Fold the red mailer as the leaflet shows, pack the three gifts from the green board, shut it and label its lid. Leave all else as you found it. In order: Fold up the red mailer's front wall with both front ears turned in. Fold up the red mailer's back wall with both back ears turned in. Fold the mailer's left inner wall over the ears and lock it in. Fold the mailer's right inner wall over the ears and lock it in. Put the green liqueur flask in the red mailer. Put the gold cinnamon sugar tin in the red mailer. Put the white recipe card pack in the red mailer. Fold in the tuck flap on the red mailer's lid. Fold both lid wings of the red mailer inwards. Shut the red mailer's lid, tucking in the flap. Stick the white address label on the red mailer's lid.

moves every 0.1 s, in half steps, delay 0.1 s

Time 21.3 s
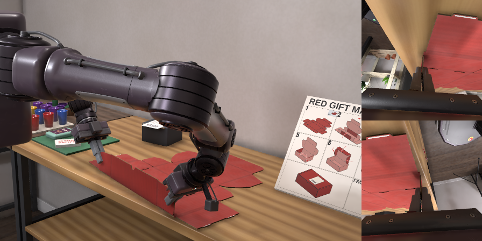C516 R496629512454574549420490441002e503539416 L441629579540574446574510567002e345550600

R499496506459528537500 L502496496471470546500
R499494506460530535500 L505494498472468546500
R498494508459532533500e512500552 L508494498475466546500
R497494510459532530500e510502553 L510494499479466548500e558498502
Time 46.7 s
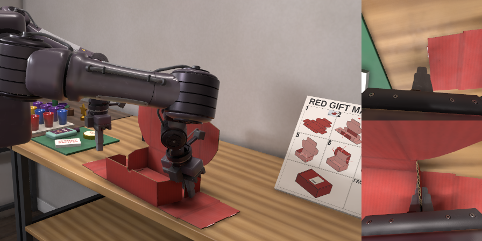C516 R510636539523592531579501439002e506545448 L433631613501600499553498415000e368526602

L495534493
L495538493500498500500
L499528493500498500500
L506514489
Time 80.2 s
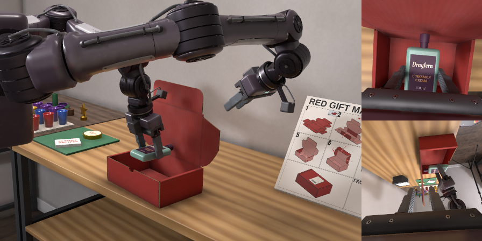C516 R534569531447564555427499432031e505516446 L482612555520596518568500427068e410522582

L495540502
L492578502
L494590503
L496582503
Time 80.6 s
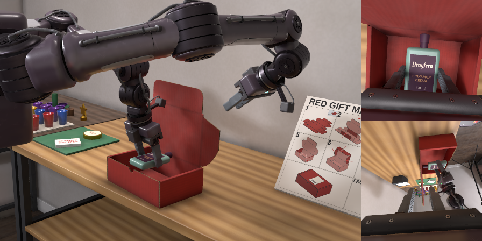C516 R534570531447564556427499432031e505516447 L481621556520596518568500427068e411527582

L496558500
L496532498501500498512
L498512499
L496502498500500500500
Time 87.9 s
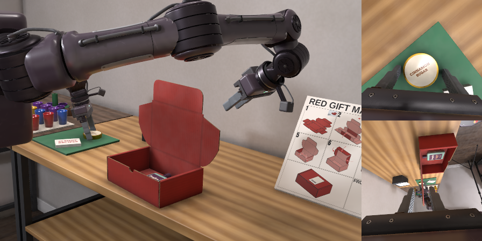C516 R534569531447564555427499432031e505516446 L416634665527596501505500400090e361537603

L497498496
L497498496500500500497
hold
L499498497500500500497
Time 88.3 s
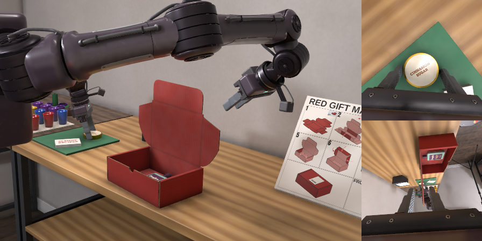C516 R534569531447564555427499432031e505516447 L416634665528596501505500400084e361537603

hold
L499498497500500500497
hold
L498496495500500500497
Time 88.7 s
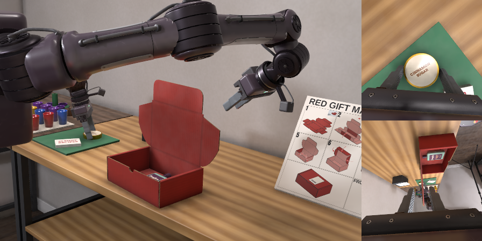C516 R534569531447564555427499432031e505516447 L416635666527596501505500400078e361537603

hold
L499496497500500500497
L499498497
hold
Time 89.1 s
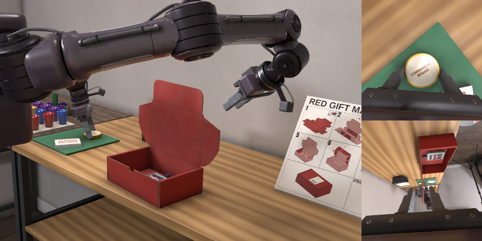C516 R534569531447564555427499432031e505516447 L416634665527596501505500400073e361537603

hold
L497456496
L499412493
L505392478500502500500
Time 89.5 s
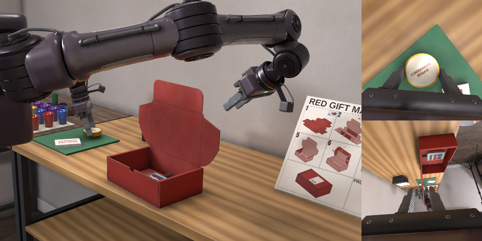C516 R534570531447564555427499432031e505516446 L416628666527596501505500400073e360535603

L511396456500506500500
L519428424500512500500
L525466395500516500500
L530488382500518500500
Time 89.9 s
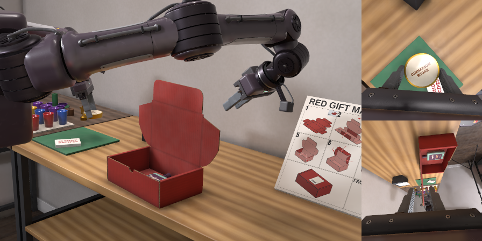C516 R534569531447564555427499432031e505516446 L420610653527596500498500400073e350525602

L534494379500518500500
L531496380498518499500
L531496380497520501500
L533496381499520502500
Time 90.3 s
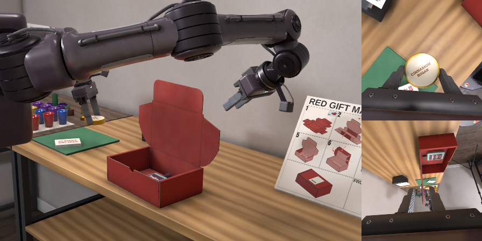C516 R534569531447564555427499432031e505516447 L427609627527596496485500401073e341525600

L537498381500520500500
L546498386498520499500e537488507
L557500392498520499500
L570500401500520500500
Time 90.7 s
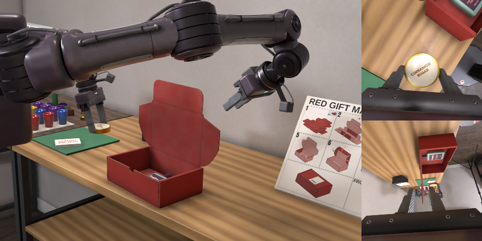C516 R534569531447564555427499432031e505516447 L436609602526596492470500405073e345524601

L580502407500522500500
L583502411498522499500
L584502413498520499500e608490490
L585502414501522498500
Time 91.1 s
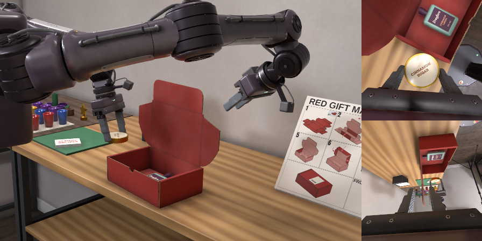C516 R534570531447564555427499432031e505516447 L452610584524596488456500410073e363523602

L583500415501522498500
L583502415498520499500
L584502416498520499500
L584502416500522500500
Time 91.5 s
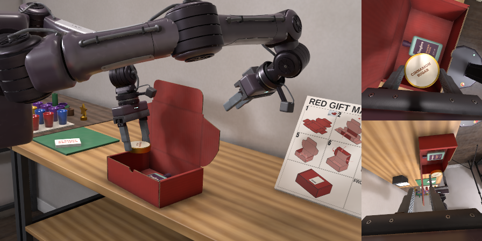C516 R534569531447564555427499432031e505516447 L473611563522596483441499419073e387522597

L582502417501522498500
L575502420501520498500
L564500432501516498500
L534498462498510499500
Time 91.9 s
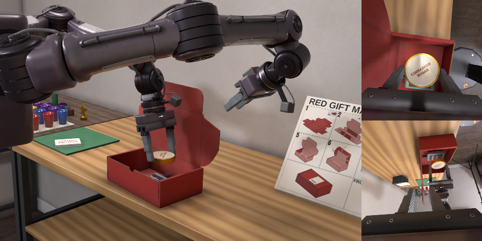C516 R535570531447564555427499432031e505516446 L492612545518596481429500430073e408523584

L507498490
hold
hold
L497498501501500498500
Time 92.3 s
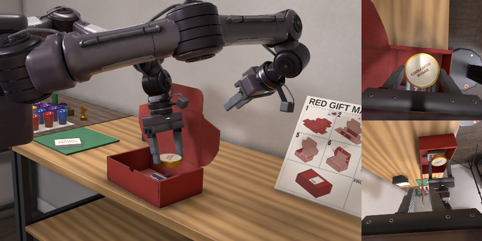C516 R534569531447564555427499432031e505516446 L495612542518596479427499432073e413523579

hold
L496522498
L496562500
L495588502
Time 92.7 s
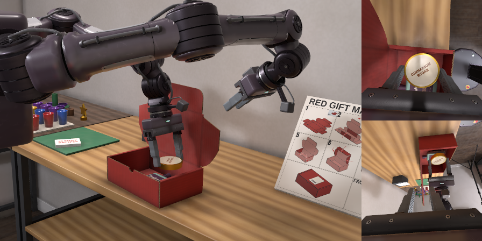C516 R534569531447564556427499432031e505516446 L495616542518596480427500432073e413524579

L496592503
L497572501
L496544498
L496520500500500500512
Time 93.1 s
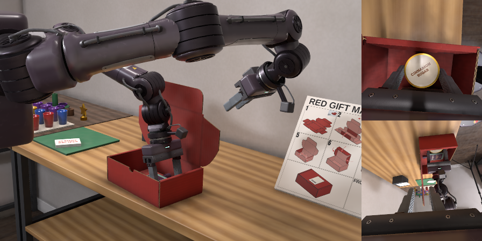C516 R535570531447564555427499432031e505516447 L495634542518596480427500432073e416535578

L496506500
hold
hold
hold
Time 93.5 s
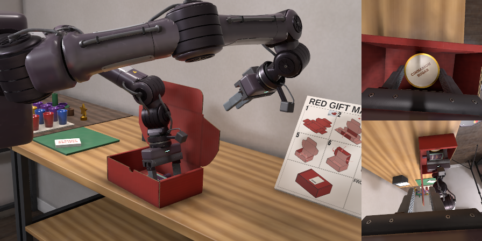C516 R534569531447564556427499432031e505516446 L495636542518596480427499432077e416537577

hold
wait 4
L496500503
L495500504
hold
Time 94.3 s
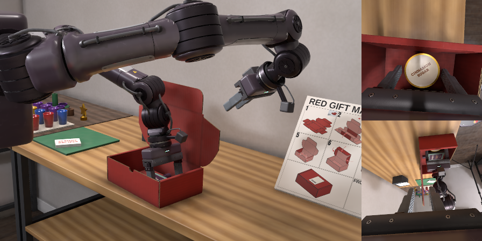C516 R534570531447564555427499432031e505516446 L495636542518596480427499432085e416537577

hold
hold
L496454500
L496408500500498500500
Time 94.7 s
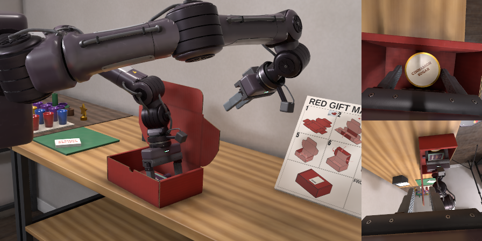C516 R534570531447564555427499432031e505516446 L494635542518596480427499432085e416537577

L492386507501494498500
L479390518500486500503e473438520
L453428549500462500500
L425472580500438500506
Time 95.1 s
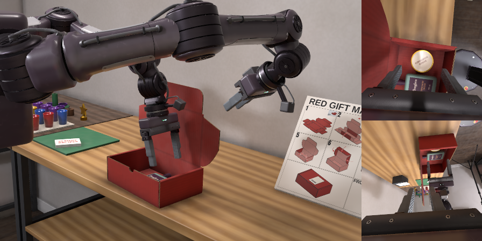C516 R534569531447564556427499432031e505516446 L492612546521596482433500426085e411524582

L410496594499426502500
L409500596498426499500
L410500594500426500500
L409498592500426500505
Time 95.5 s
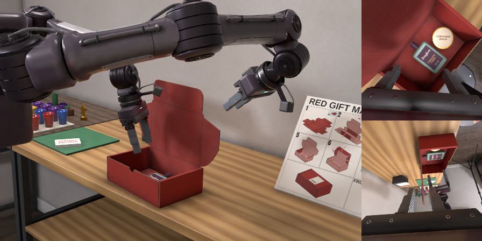C516 R534569531447564555427499432031e505516447 L475610564527596493475500403091e390524596

L411498593500426500500e417504523
L408498593501426503500e421500516
L408498593501426503500e424502511
L407498595500426500505e426506505
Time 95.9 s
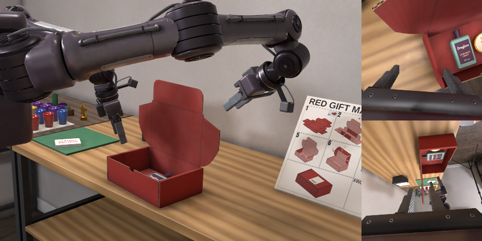C516 R534570531447564555427499432031e505516446 L453610587525596510538500408096e369525602

L407498595500426500500e431504501
L405498591500424500503
L405496591502424501500
L406496590502426501500
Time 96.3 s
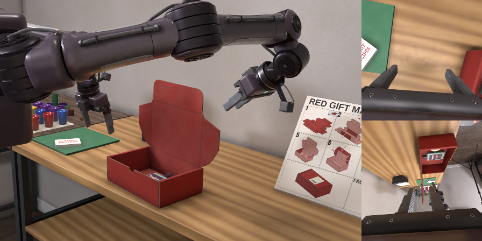C516 R534569531447564555427499432031e505516447 L432610608516596522583499444104e352526602

L405498591502426501500e461494492
L406500590499426502505e470490493
L406498588500426500500e476498494
L409506583502430501500
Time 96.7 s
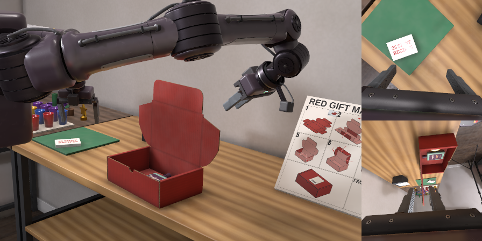C516 R534569531447564555427499432031e505516447 L412610628501596527600500497109e341526600

L430536562502448501500
L457562538501468503500
L480546516502484501500
L495514502
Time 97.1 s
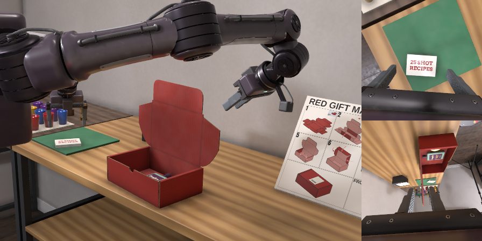C516 R534569531447564555427499432031e505516447 L399617640491596526595500531109e338529600

hold
hold
hold
hold
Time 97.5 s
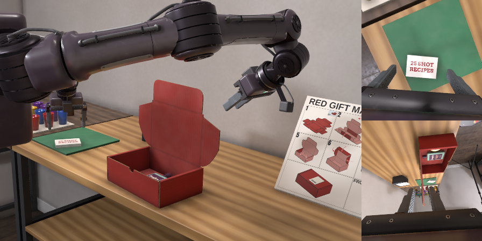C516 R534569531447564555427499432031e505516447 L398619641491596526594500533109e338530600

L501500498
L504500497
L502498496
hold
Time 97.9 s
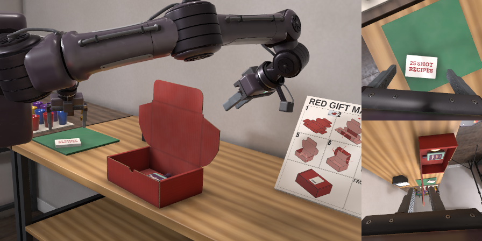C516 R534569531447564555427499432031e505516447 L399619641491596526594500533109e339530600

hold
hold
L499536497
L497572496
L496572498
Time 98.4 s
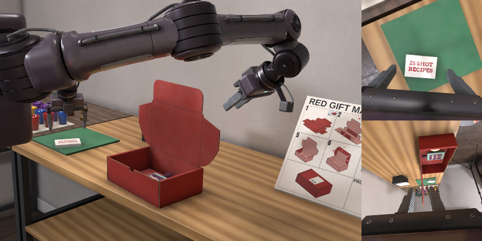C516 R534569531447564555427499432031e505516447 L399622641491596526594500533109e339530600

L498550499
L499524497
L499504497
L499496497500500500500
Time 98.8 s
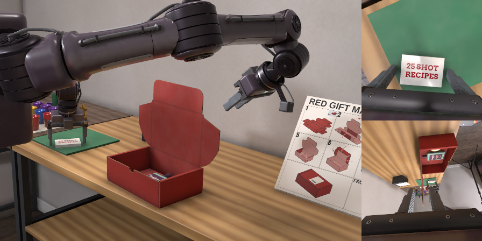C516 R534570531447564555427499432031e505516447 L399634641491596526594500533109e342534601

L499496497500500500497
hold
hold
L498498499500500500497
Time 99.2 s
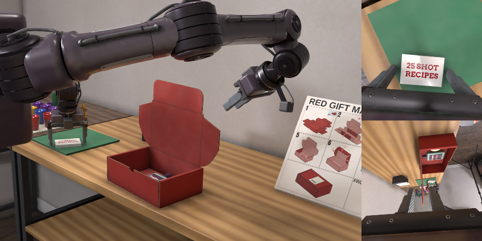C516 R534569531447564555427499432031e505516447 L399634641491596526594500533106e342534601

hold
L499498497500500500497
hold
L499498497500500500497
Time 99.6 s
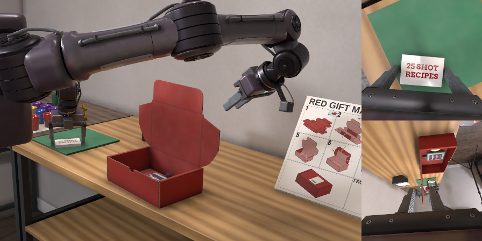C516 R534569531447564555427499432031e505516447 L399634641491596526594500533100e342534601

hold
L498498499500500500497
hold
L499498497500500500497
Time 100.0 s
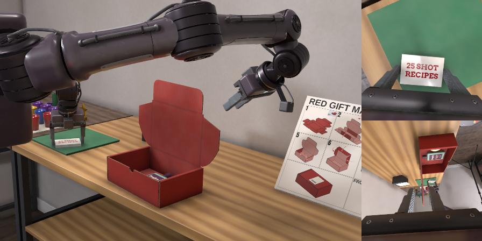C516 R534569531447564555427499432031e505516447 L399634641491596526594500533094e342534601

hold
L499498497500500500497
hold
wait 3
L498454499e498482499
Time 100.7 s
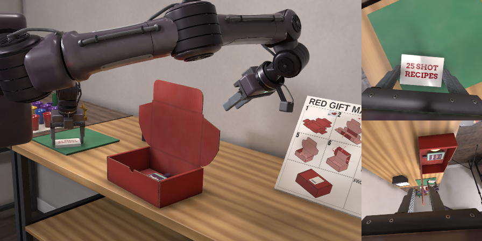C516 R534569531447564555427499432031e505516447 L399634641491596526594500533090e342534601

L502410496e489472496
L518390480501496498500e496472498
L533398461500494500500e521464503
L561432438500490500500e560448507
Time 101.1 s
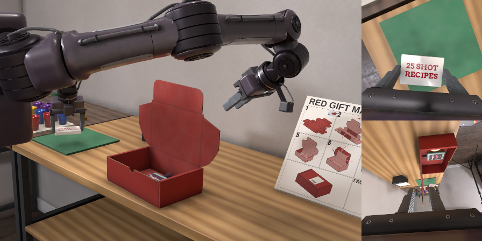C516 R534570531447564555427499432031e505516447 L400619639491596526594500534090e340529600

L581472419500486500500e591446509
L587492411501486503500e609456505
L588500409499486502500e618462496
L587502406500484500500e620462485
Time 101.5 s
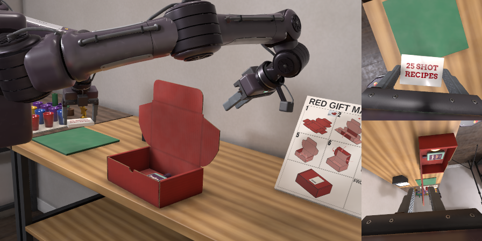C516 R534569531447564555427499432031e505516447 L416610623488596525591500542090e356519601

L587500406501484498500e623458471
L586500408498486499500e620470463
L586500410498486499500e616480454
L588502409500486500500e614490446
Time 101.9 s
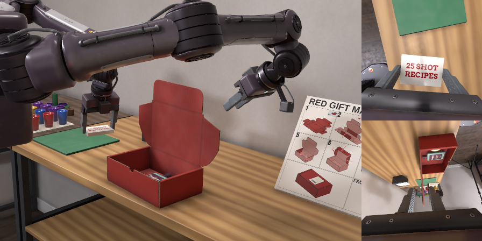C516 R534569531447564555427499432031e505516447 L436611603485596524585500552090e381510596

L588502409500486500500e608502440
L586502408498484499500e602504430
L585500412501484498500e592510427
L579500418501488498500e583512422
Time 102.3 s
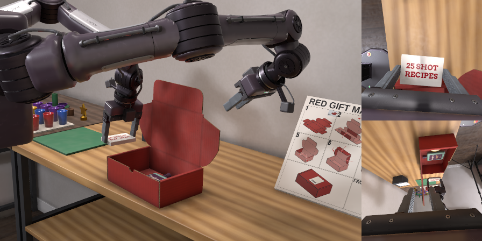C516 R534570531447564555427499432031e505516447 L456612583482596521579501562090e404509583

L567502427498490499500e570508422
L538500459
L509498487501498498500
hold
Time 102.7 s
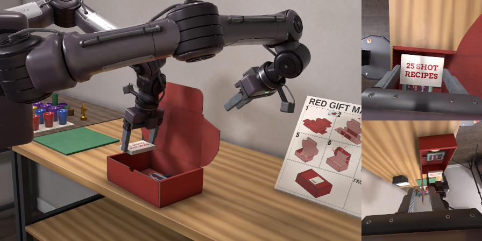C516 R535570531447564556427499432031e505516446 L471612568481596520574501568090e418510568

hold
hold
hold
L497498501
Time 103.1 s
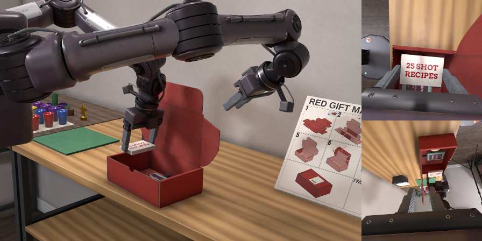C516 R534569531447564555427499432031e505516447 L470612569481596520573500568090e418510568

L495498502
hold
hold
hold
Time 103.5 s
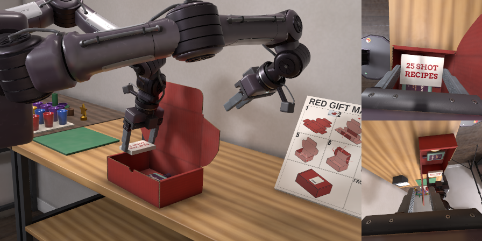C516 R534570531447564556427499432031e505516446 L470612569481596520573500568090e418510569

hold
L497542501
L496586503
L495598502
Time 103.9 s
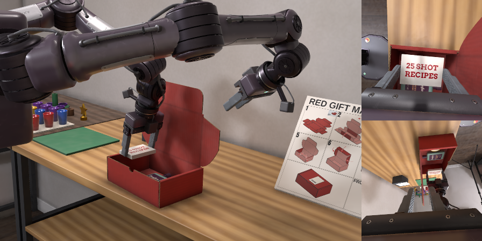C516 R534569531447564556427499432031e505516447 L470618569481596520573500568090e419512569

L497584501
L496558500
L496532498500500500512
L496512500
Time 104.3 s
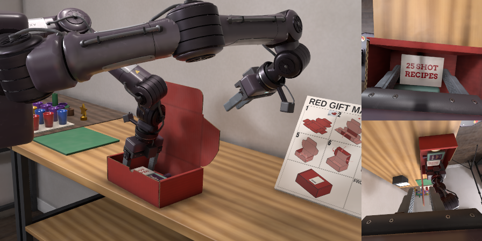C516 R535570531447564555427499432031e505516446 L470635569481596520573500568090e423525568

hold
hold
hold
hold
R492498502500500500503 L497454501e496470498
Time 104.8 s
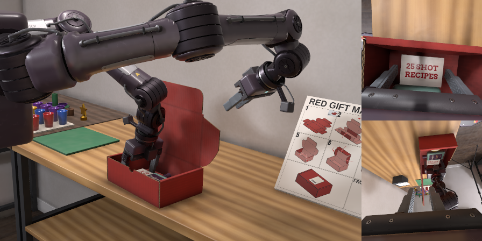C516 R534569531447564555427499432031e505516447 L470636569481596520573500568102e423526568

R487496507 L497408501e487440502
R485494508 L495384502501508498500e479426505
R484492509500500500504 L492386507501522498497e469422506
R483494511 L486418517502550496500
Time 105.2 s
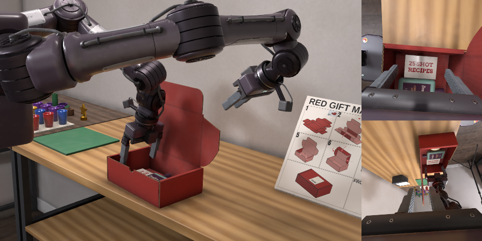C516 R533569532447564555427499432031e505516446 L470620569482596521575499566102e419514569

R482494513 L483456527505576496500
R483494514 L482474529506588494497e444458536
R483494514500502500503 L483478527507590492500e434470546
R481492515 L483476527507592492497
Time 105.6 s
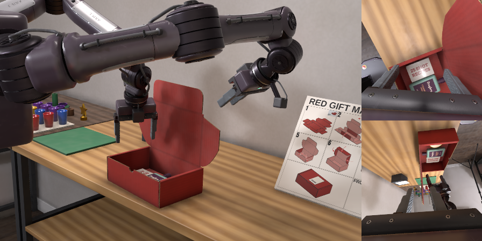C516 R531568535447564555427499432035e505517446 L467607574499596529598495520096e408501575

R479492514 L482476524506592494500e416488554
R479490514 L482476520506592494497e402520572
R481492515 L482476520507590492500e390544577
R481492517 L481476522507590492497e385550565
